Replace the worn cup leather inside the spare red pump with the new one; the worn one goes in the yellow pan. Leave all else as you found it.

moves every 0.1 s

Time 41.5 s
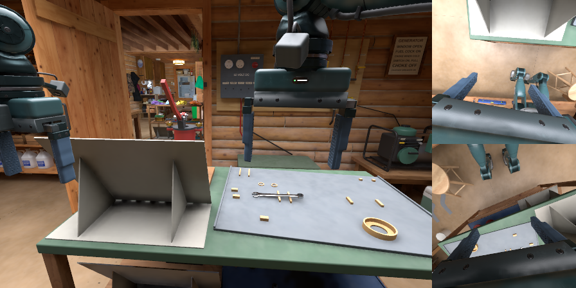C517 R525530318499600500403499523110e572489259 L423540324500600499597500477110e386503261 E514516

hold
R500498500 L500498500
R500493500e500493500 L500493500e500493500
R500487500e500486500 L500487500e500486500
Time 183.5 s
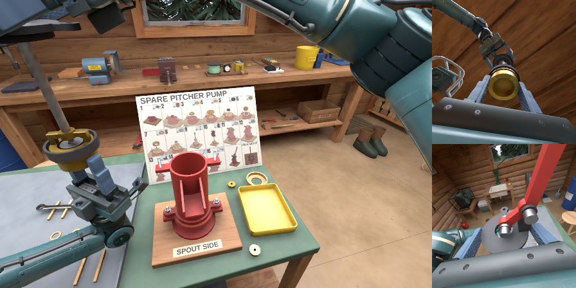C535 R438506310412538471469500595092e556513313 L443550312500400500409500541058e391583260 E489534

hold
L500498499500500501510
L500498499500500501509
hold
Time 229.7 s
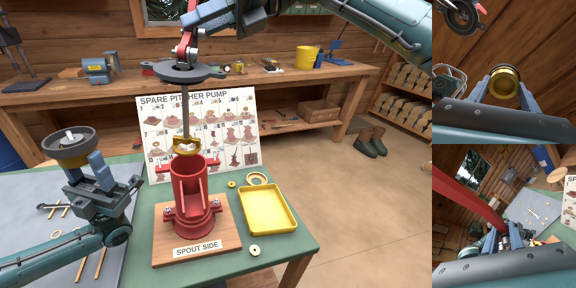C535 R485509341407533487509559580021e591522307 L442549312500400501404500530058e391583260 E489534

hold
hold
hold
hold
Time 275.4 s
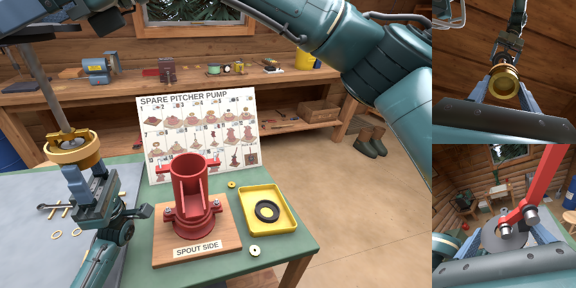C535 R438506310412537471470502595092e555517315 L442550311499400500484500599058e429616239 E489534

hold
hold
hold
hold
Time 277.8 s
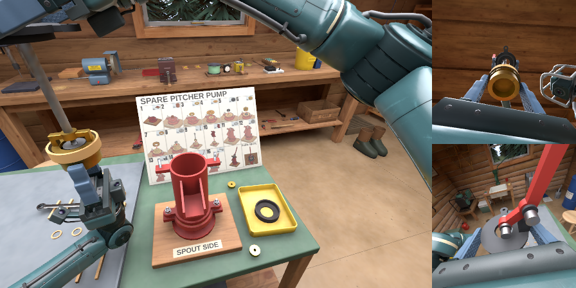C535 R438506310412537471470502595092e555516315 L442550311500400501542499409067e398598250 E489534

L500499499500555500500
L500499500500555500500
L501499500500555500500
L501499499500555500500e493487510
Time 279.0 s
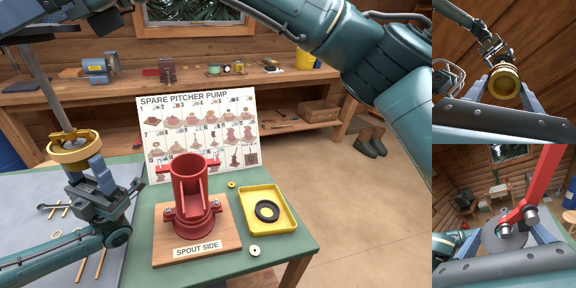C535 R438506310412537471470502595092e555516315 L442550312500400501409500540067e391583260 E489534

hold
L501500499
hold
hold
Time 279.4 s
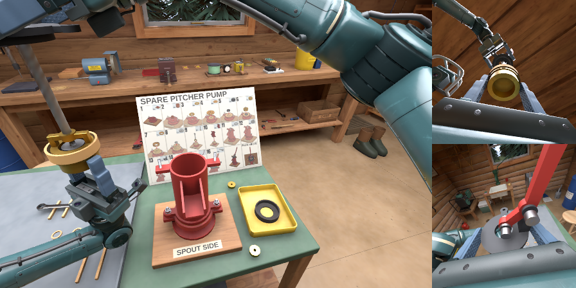C535 R438506310412537471470502595092e555516315 L442550312500400501409500542067e391583260 E489534

hold
L501499499501500500484
hold
hold
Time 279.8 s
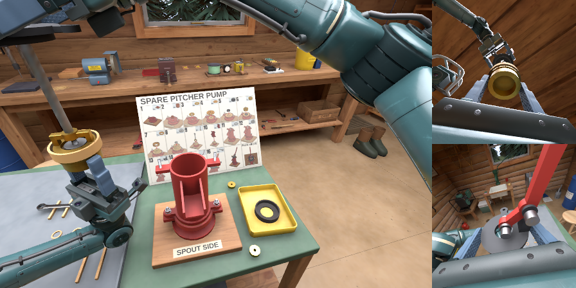C535 R438506310412537471470502595092e555516315 L442550311500400500409500542064e391583260 E489534

hold
hold
L500499499500485500500
L500499499500463500500
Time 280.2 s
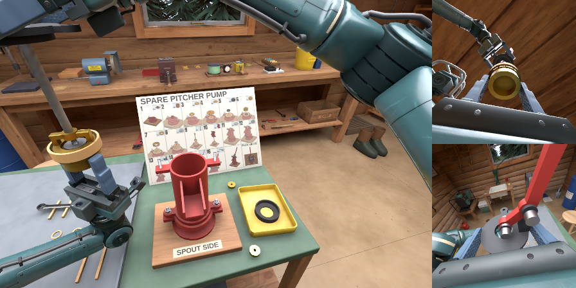C535 R438506310412537471470502595092e555516315 L442550311500400500404500527064e391583260 E489534

L500500499500449500500
L501500499500446500500e503510494
L501500499500445500500
L501499499500445500500
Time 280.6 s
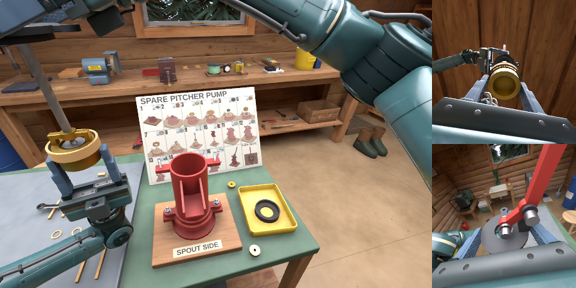C535 R438506310412537471470502595092e554516315 L442550311500400501414500450064e392588257 E489534

L500499499500445500500e505510493
L500500499500444501500
L500500500500444501500
L501500499500445500500
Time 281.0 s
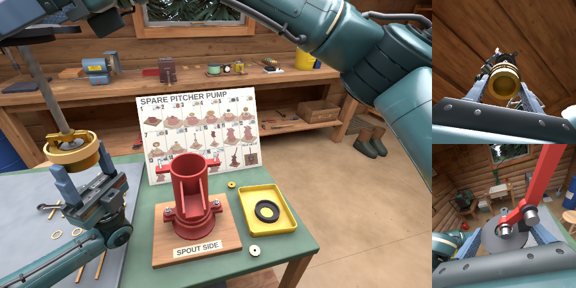C535 R438507310412537471470502595092e555516315 L442550312500400501478499402064e395593253 E489534

L501499499500445500500e507512493
L501499499500445500500
L500499499501445501500
L500500499500444501500
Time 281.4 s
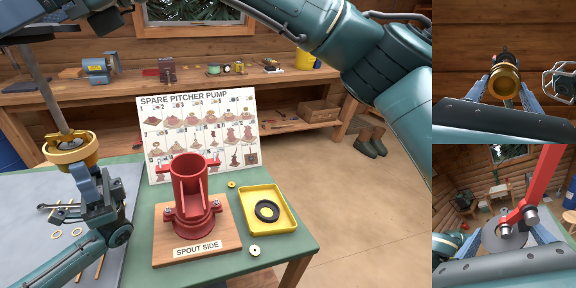C535 R438506310412537471470502595092e555516315 L442550312500400501556500417064e398598250 E489534

L501500499500445500500e510512492
L501500499500445500500
L501500499500445500500
L501500499501444501500
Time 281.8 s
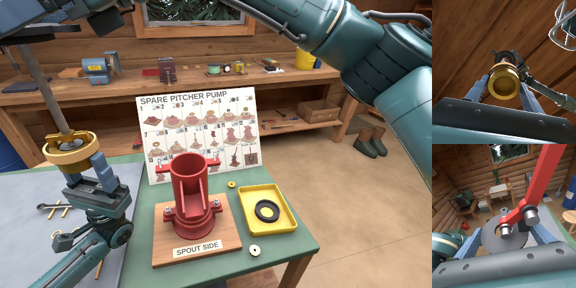C535 R438506310412537471470502595092e555516315 L442550312500400501597499474064e404604246 E489534

L501500499501444501500e516512492
L501500499500445501500
L501500499500445500500
L501500499500445500500
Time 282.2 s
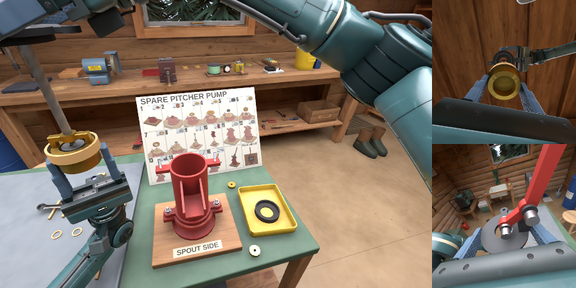C535 R438507310412537471470502595092e555516315 L442550311500400500578500562064e412610243 E489534

L501500499500445501500e520512492
L501500499500445501500
L500500499500445500500
L500500499500445500500e527509494
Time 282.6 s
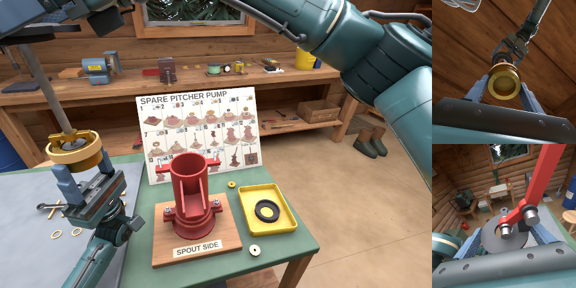C535 R438506310412537471470502595092e555516315 L442549311500400500518500598064e422615240 E489534

L501500499500459500500
L501500499500481500500
hold
hold
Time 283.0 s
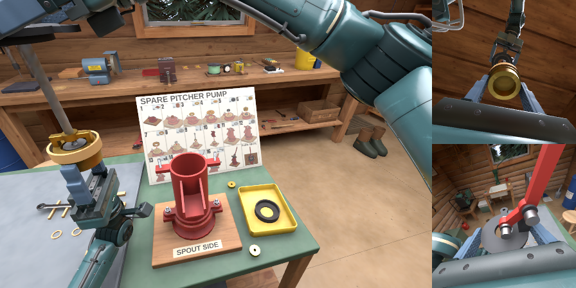C535 R438506310412537471470502595092e554516315 L442549311500400501481501598064e428616238 E489534

L500500499500501500510
L500500500500500500505
hold
R501495499 L501499499
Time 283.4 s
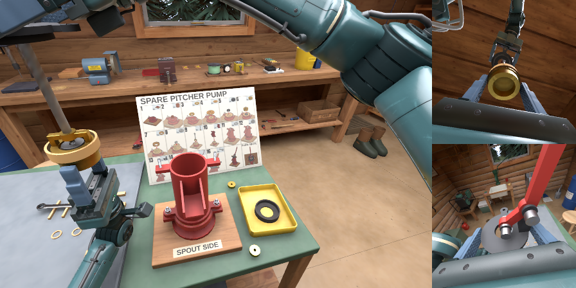C535 R438506310412537471470502595092e555516315 L442550312500400501481501598069e428616238 E489534

R501494499 L501499499500506500500
R500493499 L501499499500525500500
L500499499500545500500
R500495499 L500499499500554500500e471489507
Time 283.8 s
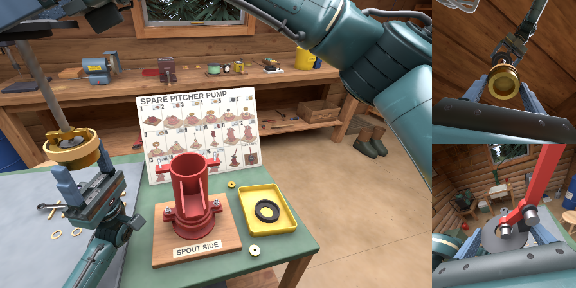C535 R438505310412537471470502595092e554516315 L442549312500400501516501599069e423615239 E489534

R500494499 L500499499500555499500
L500500499500555499500
R501494499 L501500499500555500500e476487509
R501495499 L501499499500555500500
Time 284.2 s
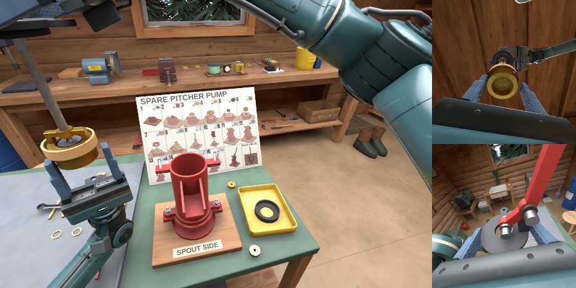C535 R437505310412537471470502595092e554516315 L442550311500400501583500556069e412610243 E489534

L500499499500555500500
L500499499500555500500e481485510
L501499500500555500500
L501499499500555500500
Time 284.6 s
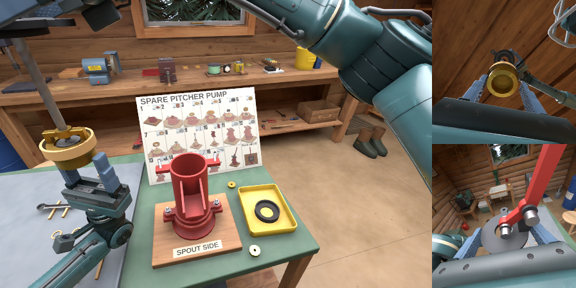C535 R437505310412537471470502595092e553515315 L442550312500400501598500478069e404604246 E489534

L501499499500555500500
L500499499500555500500e486485511
L500499499500555500500
L501499499500555500500
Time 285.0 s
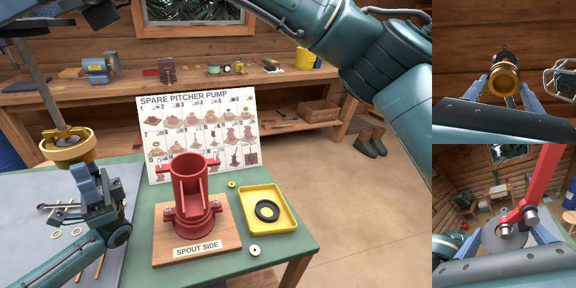C535 R437505310412537471470502595092e553515314 L442549312500400501542499409069e398598250 E489534

L501499499500555499500
L501499499500555499500e492486510
L500499499501555500500
L500499499501556500500
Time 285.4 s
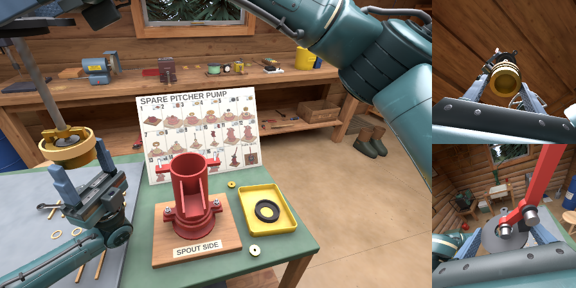C535 R437505310412537471470502595092e553515314 L442549311500400500462500407069e394592254 E489534

L501499499500556500500
L501499499500555500500e495487508
L501499499500555500500
L500499499500555500500
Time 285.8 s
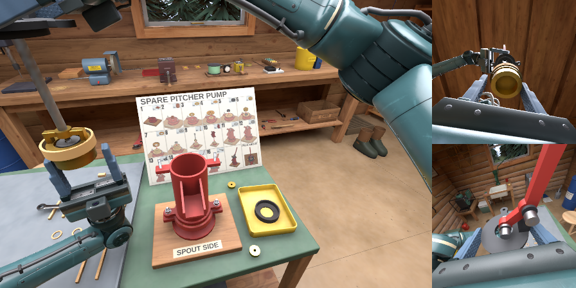C535 R437505310412537471470502595092e553515315 L442550311500400501406500465069e392588257 E489534

L500500499500555500500e496488508
L501499499500555500500
L501499500500550500500
L501499499500530500500
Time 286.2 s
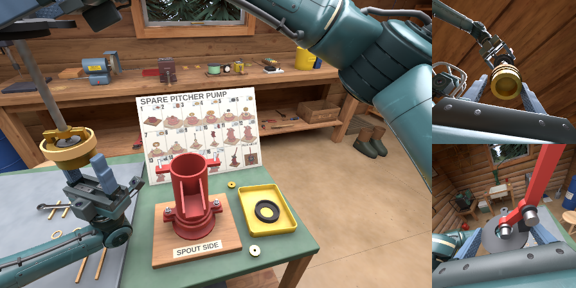C535 R437505310412537471470502595092e553516315 L442550312500400501407500537069e391583260 E489534

L500500499500511500500
L500499499
hold
hold
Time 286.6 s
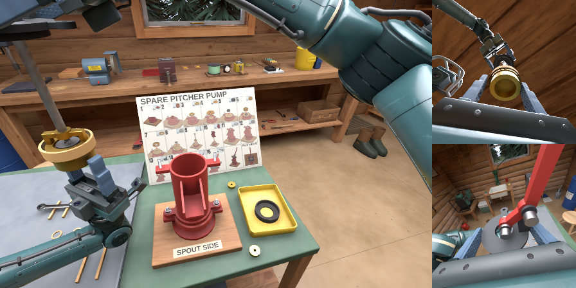C535 R437505310412537471470502595092e553516315 L442550311500400501409500541069e391583260 E489534

hold
hold
R501498499500500500500
R501496499
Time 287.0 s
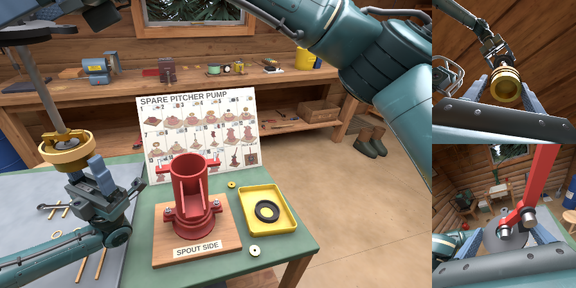C535 R437505310412538471470502595091e553515315 L442550311500400501409500541069e391583260 E489534

hold
R502494499
R503495499
R503495500
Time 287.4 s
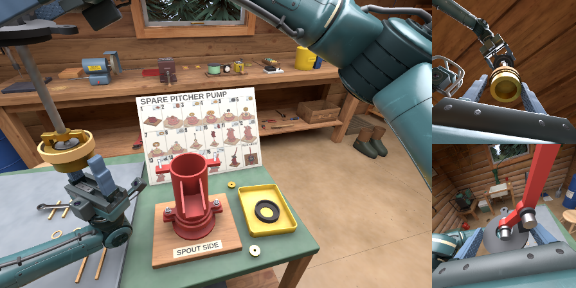C535 R437505310412538471470502595091e553515314 L442550311500400501409500541069e391583260 E489534

R503496500
R503496500
hold
R502495500
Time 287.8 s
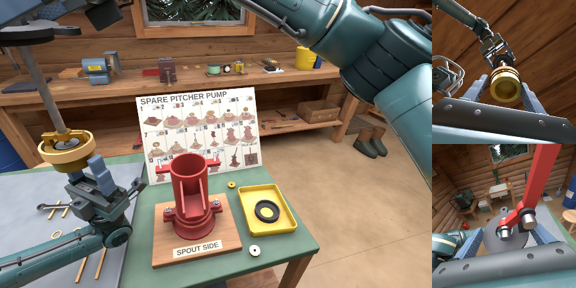C535 R438505310412538471470502595091e554515314 L442550311500400501409500541069e391583260 E489534

R502495500
hold
R502496499
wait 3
R501496499501500500500 L501500499500500500492
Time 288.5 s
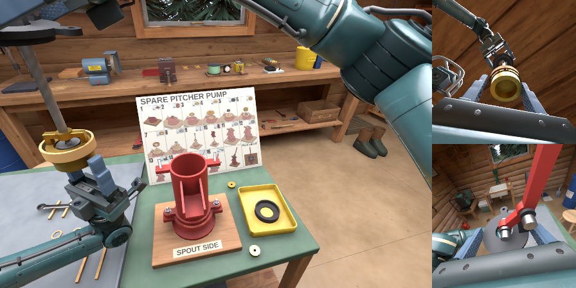C535 R438505310412538471470502595091e554515314 L442550311500400501409500541069e391583260 E489534

R500496498501500498500
R500496498501500497500
R500496498502500498500
R500498499
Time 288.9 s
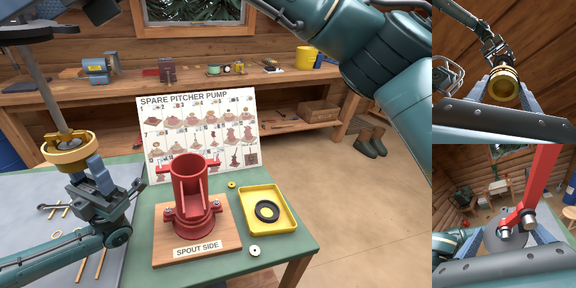C535 R438505310414543471470503595091e552513314 L442550311500400501409500541061e391583260 E489534

R501500499 L500499500500496500500
R502501500500500501500 L500499499500479500500
R502501500 L501499499500461500500
R501502499 L501498499501452500500e505515491
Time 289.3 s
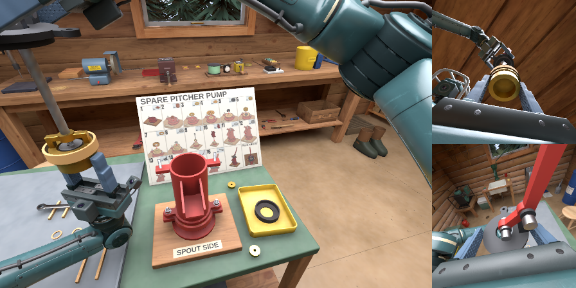C535 R438506310414542471470503595091e553514314 L442550311500400501401500513061e391585259 E489534

R501503499e503499499 L500498499501451500500
L500498499500451500500
L500497499500450500500
L501497499500450500500
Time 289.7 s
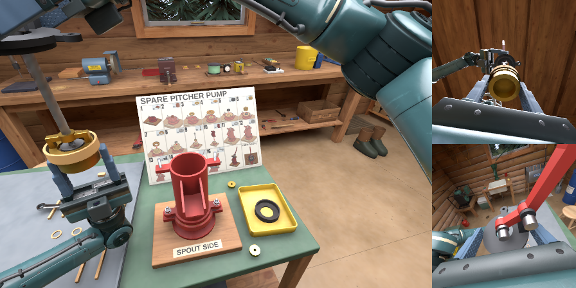C535 R438507310414542471470503595091e553513314 L442550311500400501418500443061e394591255 E489534

R501497499502500501500 L501498499500451500500
L501498500500451500500
L500498500500450500500e506508494
L500498499500450500500
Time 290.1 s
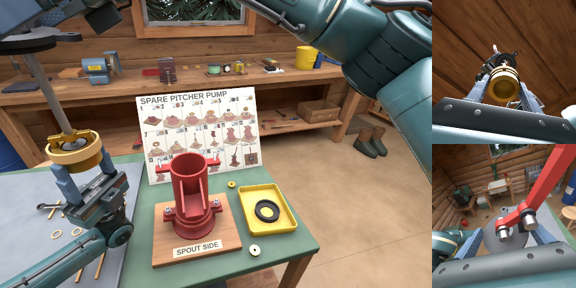C535 R438507310414543472470502595091e553513314 L442550311500400500477500403061e397596252 E489534

R501498499 L501499499499454501500
L501499500499471501500
hold
hold
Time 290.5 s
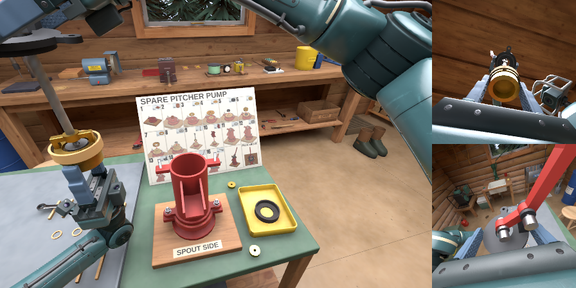C535 R438508310414543472470502595091e553513314 L442550312500400500521500402061e399599250 E489534

hold
hold
L500498499500500500460
L500498499500500500460
L501497500499500500460
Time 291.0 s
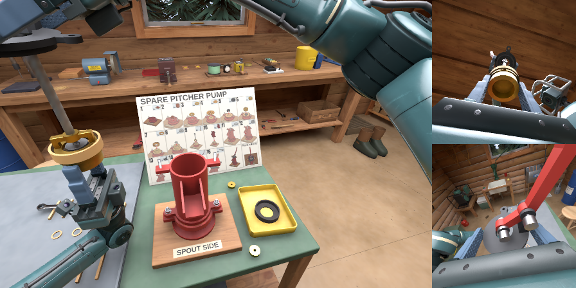C535 R438508310414543472470502595091e553513314 L442550311500400500521500402058e399599250 E489534

L501497500499500500490
R501498499 L501498500499500500490
R501500500500500500500 L500498500499500500490
R501502501499500500500
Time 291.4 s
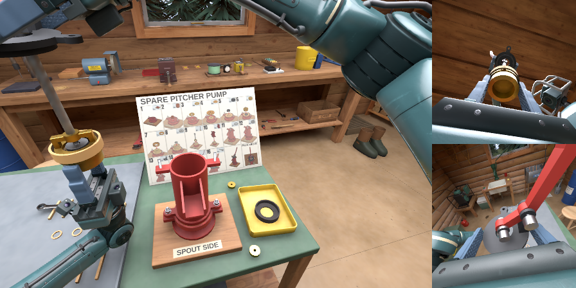C535 R438508310414543472470503595091e553514314 L442550312500400500521500402058e399599250 E489534

R500504502499500499500
R501505502499500499500 L501497499
R501506501499500499500
R501506500499500499500
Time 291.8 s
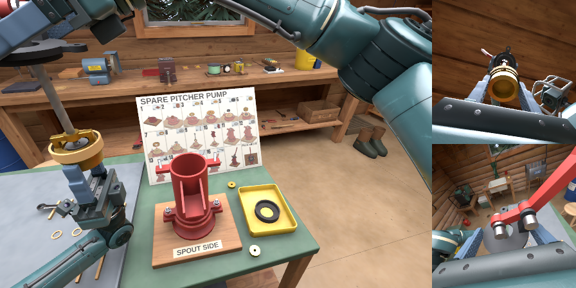C535 R438510311415544470470506595091e553515314 L442550311500400501521499402058e399599250 E489534

R501506500499500499500
R502506499499500499500
R502506498499500500500
R502504497499500500500
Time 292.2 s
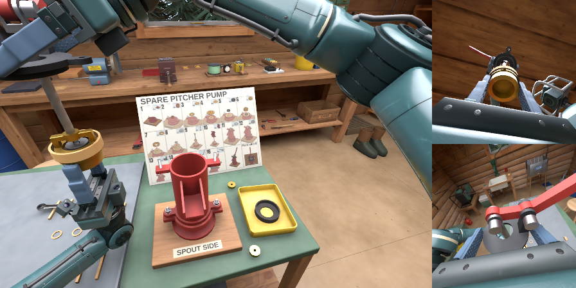C535 R438515311416545469470510595091e553517315 L442550312500400501521499402058e399599250 E489534

R502503497
R502501498500500500500
R502500498
hold
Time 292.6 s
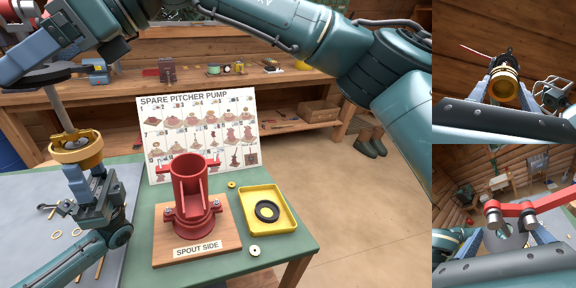C535 R438517310417545468470512595091e554518315 L442550312500400501521499402058e399599250 E489534

hold
hold
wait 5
L501497499
hold
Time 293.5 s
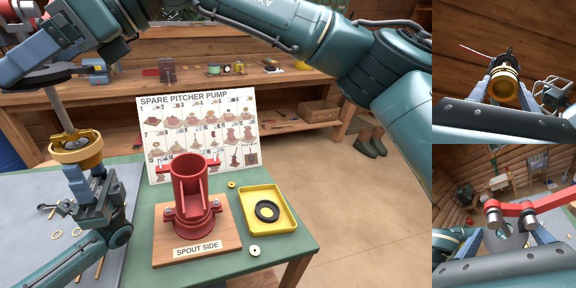C535 R438517310417545468470512595091e554518315 L442550312500400501521499402058e399599250 E489534

hold
hold
R501498499
R501499499502500501500
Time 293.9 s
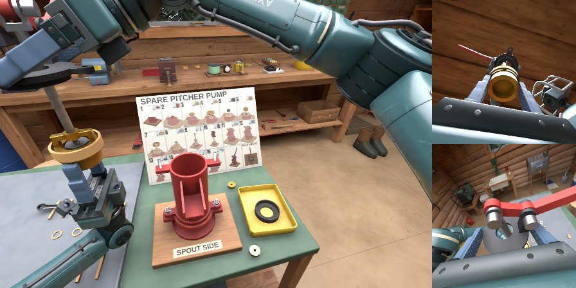C535 R438517310417545468470512595091e554518315 L442550312500400501521499402058e399599250 E489534

R501500499503500501500
R501500500
R501500500503500501500
R501500499
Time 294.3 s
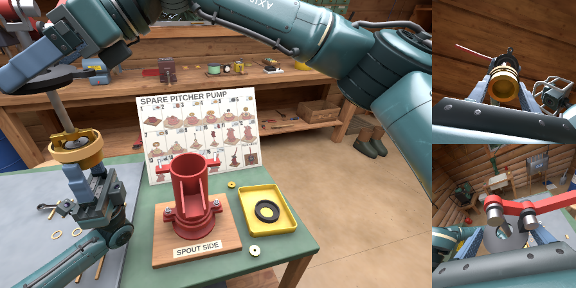C535 R438519310417546469470510595091e554518315 L442550312499400501521499402058e399599250 E489534

R501500499503500502500
R501499499
R502499500502500501500
R502499500503500501500
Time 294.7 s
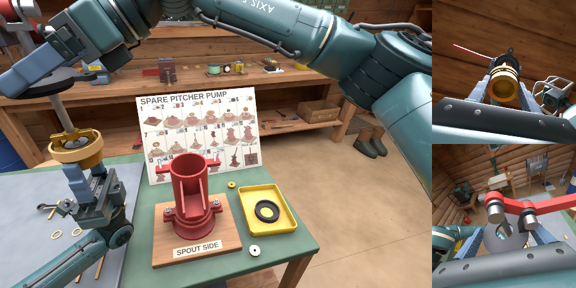C535 R438520310417546470470508595091e555518316 L442550312500400501521499402058e399599250 E489534

R501500499
R501499499503501501500
R501500499
R501500499502500501500
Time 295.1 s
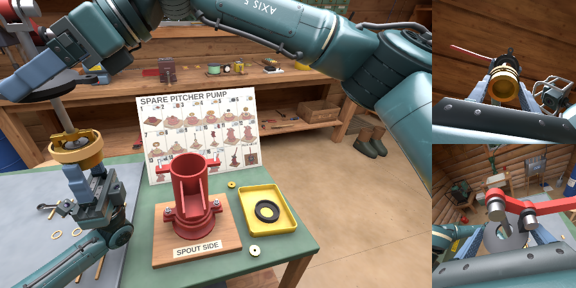C535 R438520310416546472470505595091e556518315 L442550312500400501521499402058e399599250 E489534

R501499498502500501500
hold
hold
R501498499
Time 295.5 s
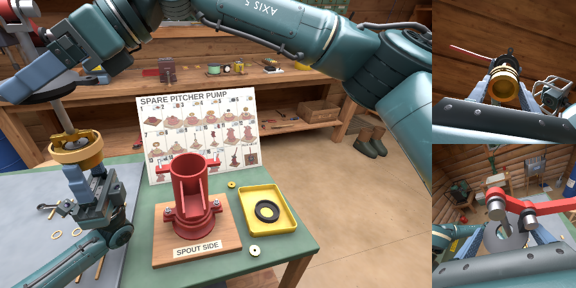C535 R439521310416547472471504595091e556518315 L442550311500400501521499402058e399599250 E489534

hold
hold
R500499499
R500500499
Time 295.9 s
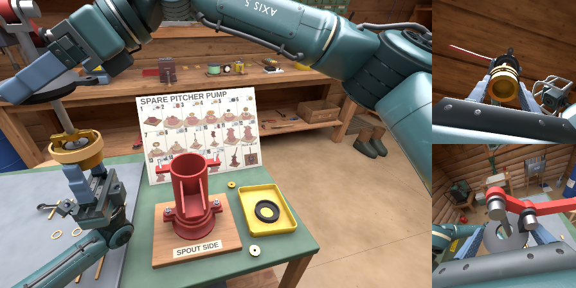C535 R438521310416546472470504595091e556518315 L442550312500400501521499402058e399599250 E489534

hold
R501500499
R501501499
R501501499
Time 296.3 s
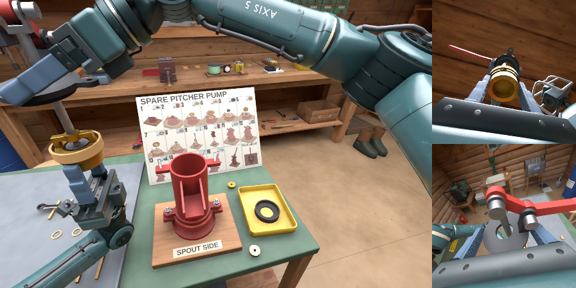C535 R438521310416546472470503595091e556518316 L442550311500400501521499402058e399599250 E489534

R501501499
hold
hold
hold
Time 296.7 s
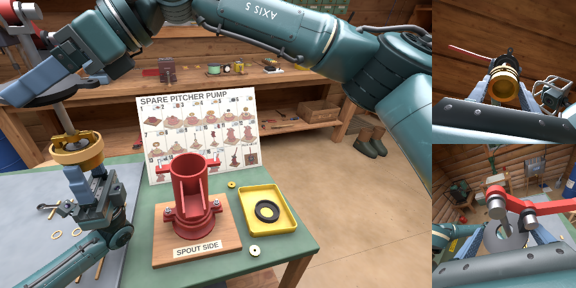C535 R439522310416546472470503595091e556519316 L442550311500400501521499402058e399599250 E489534

hold
hold
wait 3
R501497499501500501500
hold
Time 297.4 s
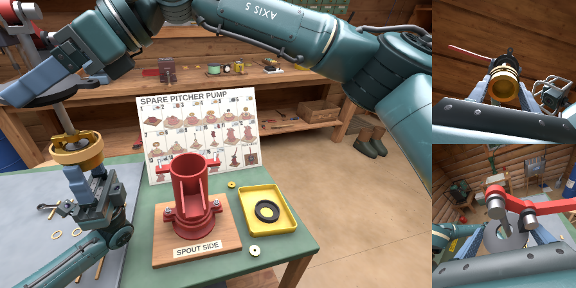C535 R439522310416546472470503595091e556519316 L442550311500400501521499402058e399599250 E489534

hold
hold
R500500499499500500510
hold
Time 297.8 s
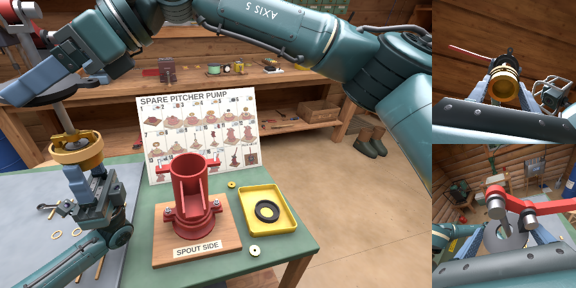C535 R438521310416546472470503595091e556519316 L442550312500400501521499402058e399599250 E489534

hold
R501501498
hold
hold
